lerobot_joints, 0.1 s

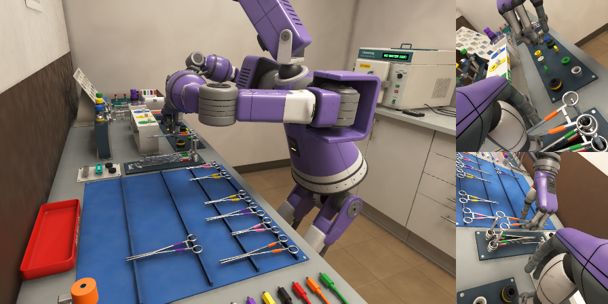R joints -46 64 91 115 116 -81 -44, 299 -436 167, 0 0 -100, 71 70 0, 28, tips 15 25 125, 24 68 125, 6 68 125, -10 40 66. L joints 118 -7 -90 83 88 -53 7, 391 -270 119, 0 0 -100, -8 100 0, 13, tips 14 -31 125, 24 -59 126, 6 -59 125, -10 -43 56. Torso joints 425. Base. Camera 620 762 462, -37 -85 -37, -92 39 3
{"right_j1.pos": -45.9, "right_j2.pos": 64.3, "right_j3.pos": 90.8, "right_j4.pos": 114.7, "right_j5.pos": 115.9, "right_j6.pos": -81.5, "right_j7.pos": -43.5, "right_grip.pos": 29, "right_thumb_x.pos": 14.8, "right_thumb_y.pos": 24.9, "right_thumb_z.pos": 124.5, "right_index_x.pos": 23.6, "right_index_y.pos": 68.4, "right_index_z.pos": 125.2, "right_middle_x.pos": 6.0, "right_middle_y.pos": 67.8, "right_middle_z.pos": 125.3, "right_ring_x.pos": -10.0, "right_ring_y.pos": 40.3, "right_ring_z.pos": 66.0, "left_j1.pos": 118.1, "left_j2.pos": -7.4, "left_j3.pos": -89.8, "left_j4.pos": 83.2, "left_j5.pos": 87.7, "left_j6.pos": -53.3, "left_j7.pos": 6.8, "left_grip.pos": 14, "left_thumb_x.pos": 14.2, "left_thumb_y.pos": -31.1, "left_thumb_z.pos": 124.8, "left_index_x.pos": 23.7, "left_index_y.pos": -59.3, "left_index_z.pos": 125.8, "left_middle_x.pos": 6.5, "left_middle_y.pos": -59.3, "left_middle_z.pos": 125.3, "left_ring_x.pos": -9.9, "left_ring_y.pos": -42.8, "left_ring_z.pos": 55.9, "t1.pos": 424.7, "forward.pos": 0.0, "left.pos": 0.0, "turn_left.pos": 0.0}

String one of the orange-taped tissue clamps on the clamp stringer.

{"right_j1.pos": -45.9, "right_j2.pos": 64.3, "right_j3.pos": 90.8, "right_j4.pos": 114.7, "right_j5.pos": 115.9, "right_j6.pos": -81.5, "right_j7.pos": -43.5, "right_grip.pos": 29, "right_thumb_x.pos": 14.8, "right_thumb_y.pos": 24.7, "right_thumb_z.pos": 124.3, "right_index_x.pos": 23.7, "right_index_y.pos": 67.9, "right_index_z.pos": 125.4, "right_middle_x.pos": 6.0, "right_middle_y.pos": 68.0, "right_middle_z.pos": 125.4, "right_ring_x.pos": -10.0, "right_ring_y.pos": 40.3, "right_ring_z.pos": 66.3, "left_j1.pos": 117.4, "left_j2.pos": -7.3, "left_j3.pos": -90.3, "left_j4.pos": 83.3, "left_j5.pos": 87.0, "left_j6.pos": -52.8, "left_j7.pos": 6.8, "left_grip.pos": 0, "left_thumb_x.pos": 16.0, "left_thumb_y.pos": -44.3, "left_thumb_z.pos": 120.8, "left_index_x.pos": 22.3, "left_index_y.pos": -51.5, "left_index_z.pos": 123.1, "left_middle_x.pos": 6.1, "left_middle_y.pos": -55.0, "left_middle_z.pos": 123.5, "left_ring_x.pos": -9.8, "left_ring_y.pos": -42.4, "left_ring_z.pos": 56.3, "t1.pos": 424.7, "forward.pos": 0.0, "left.pos": 0.1, "turn_left.pos": 0.0}
